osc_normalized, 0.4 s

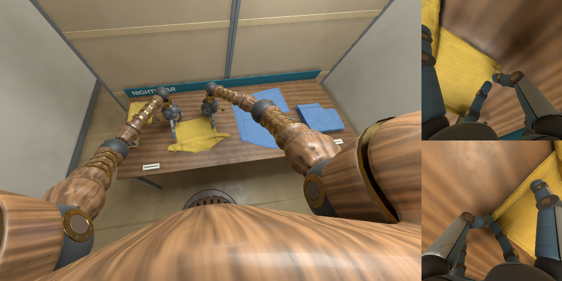R 795 -107 29, 0 8 -100, -14 99 8, 0, tips 0 -11 177, 116 0 177, 0 7 174, -116 0 177. L 759 152 66, 0 -7 -100, 11 99 -7, 8, tips 0 14 179, 144 0 159, 0 -13 179, -144 0 158. Base. Camera 102 -10 969, 44 -7 -89, -16 -99 0

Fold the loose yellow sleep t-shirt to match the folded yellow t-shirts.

[0.000, 0.000, 0.000, 0.000, 0.000, 0.000, 1.00, 0.000, 0.000, 0.000, 0.000, 0.000, 0.000, 0.000, 0.000, 0.000, 0.000, 0.000, 0.000, -0.277, -0.146, 0.085, 0.020, 0.008, 0.056, 0.78, 0.000, 0.040, -0.004, 0.000, 0.000, 0.000, 0.000, -0.031, -0.005, 0.001, 0.000, 0.007, 0.000, 0.000, 0.000]
